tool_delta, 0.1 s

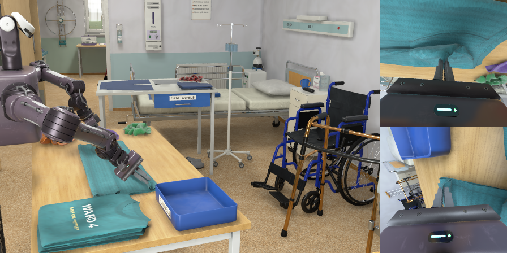R -169 641 1523, 67 70 25, -65 72 -24, 4. L -433 602 1954, 46 87 17, -34 0 94, 3. Base. Camera 1530, 0 27 96, 100 0 0

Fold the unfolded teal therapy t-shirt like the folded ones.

R500491502496500500496 L470500494500499500502 B500500500
